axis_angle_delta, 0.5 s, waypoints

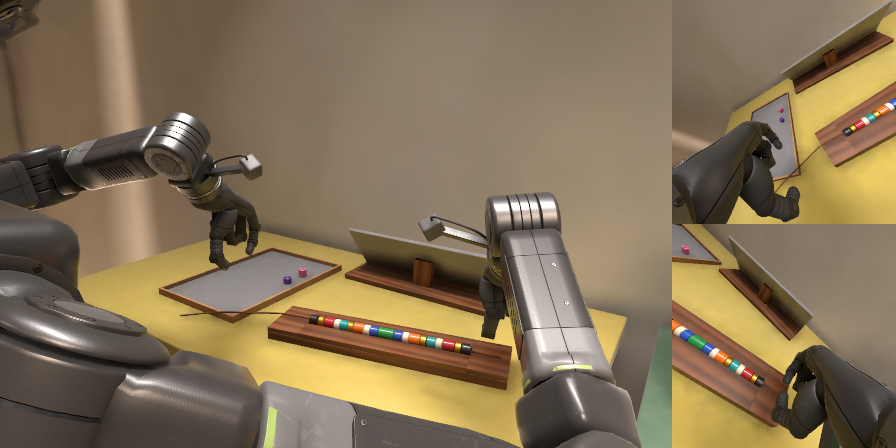R 633 -234 69, 1 7 -100, 96 27 3, 4, tips 18 33 105, 19 59 106, 7 43 73, -10 40 65, -21 39 59. L 501 143 135, 1 0 -100, -96 -29 0, 39, tips 15 -10 116, 15 -84 117, 6 -43 74, -10 -40 66, -21 -40 59. Base. Camera -7 -450 407, 76 59 -27, 61 -79 0

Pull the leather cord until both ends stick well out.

right position: 1.0 0.8 -2.7; rotation: -0.82 0.13 -0.56 4.6; gripper: 0.7; thumb: 0.0 -0.1 0.1; index: -0.1 0.5 0.2; middle: 0.0 0.0 0.1; ring: 0.0 0.0 0.1; little: -0.1 0.0 0.0
left position: -2.6 2.8 3.4; rotation: 0.83 0.45 -0.32 0.2; thumb: 0.0 0.0 0.0; index: 0.0 -0.1 0.0; middle: 0.0 0.0 0.0; ring: 0.0 0.0 -0.1; little: 0.0 0.0 0.0
base: 0.0 0.0 0.0
